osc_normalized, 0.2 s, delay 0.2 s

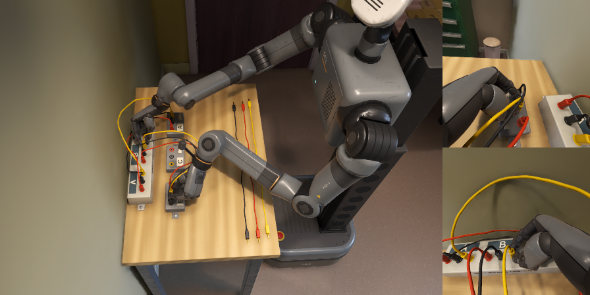R 695 -26 80, 5 69 -73, 94 -27 -19, 0, tips 8 37 122, 24 52 124, 6 45 64, -14 43 56. L 591 165 56, 69 -8 -72, 12 -97 23, 0, tips 7 -39 122, 24 -53 124, 6 -45 63, -14 -42 56. Base. Camera 480 724 1187, -4 -54 -84, -100 6 1

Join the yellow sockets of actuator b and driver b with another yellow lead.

[0.005, -0.001, -0.001, 0.003, 0.003, 0.105, 1.00, 0.000, 0.000, 0.000, 0.000, 0.000, 0.000, 0.000, 0.000, 0.000, 0.000, 0.000, 0.000, 0.000, 0.001, -0.003, 0.001, 0.004, -0.021, 1.00, 0.000, 0.000, 0.000, 0.000, 0.000, 0.000, 0.000, 0.000, 0.000, 0.000, 0.000, 0.000, 0.000, 0.000, 0.000]
